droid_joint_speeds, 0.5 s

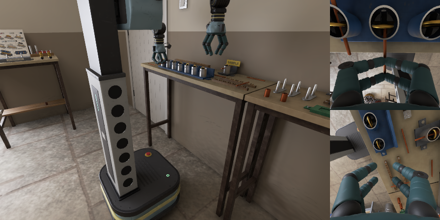R joints 117 49 -125 125 -84 68 -92, 384 -173 961, 0 1 -100, 94 -33 -1, 32, tips 19 -24 131, 19 24 131, -19 24 131, -19 -24 131. L joints 87 63 -119 134 -115 68 -14, 311 205 851, 0 0 -100, -1 -100 0, 0, tips 19 6 109, 19 -6 109, -19 -6 109, -19 6 109. Torso joints 729. Base. Camera -314 -755 1063, 51 74 -43, 82 -57 -1

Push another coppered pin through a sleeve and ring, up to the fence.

[0.00, 0.00, 0.00, 0.00, 0.00, 0.00, 0.00, 0.71, 0.000, 0.000, 0.000, 0.000, 0.000, 0.000, 0.000, 0.000, 0.000, 0.000, 0.000, 0.000, 0.01, -0.03, 0.03, -0.08, 0.06, -0.01, -0.05, 1.00, 0.000, 0.000, 0.000, 0.000, 0.000, 0.000, 0.000, 0.000, 0.000, 0.000, 0.000, 0.000, 0.000, 0.000, 0.000, 0.000]
